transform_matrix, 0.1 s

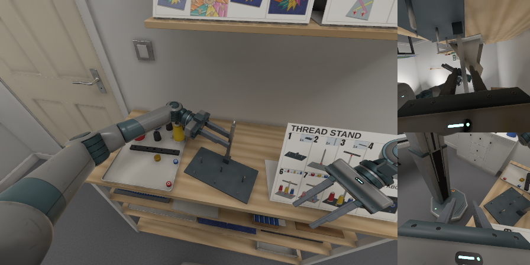R 332 -270 146, -35 69 -64, 89 45 0, 49. L 585 -62 145, -39 -90 -18, 92 -40 -1, 36. Base. Head 6 45. Camera 136 7 632, 70 7 -71, 10 -99 0
right matrix: -0.288 0.892 -0.349 0.332 0.569 0.452 0.686 -0.270 0.770 -0.001 -0.638 0.146; gripper: 0.049
left matrix: 0.065 0.918 -0.392 0.585 0.163 -0.397 -0.903 -0.062 -0.984 -0.005 -0.175 0.145; gripper: 0.036
base: 0.000 0.000 0.000
head: 0.104 0.786

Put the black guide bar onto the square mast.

right matrix: -0.288 0.892 -0.349 0.332 0.570 0.452 0.686 -0.270 0.770 -0.001 -0.638 0.146
left matrix: 0.067 0.920 -0.387 0.593 0.173 -0.393 -0.903 -0.043 -0.983 -0.007 -0.185 0.148
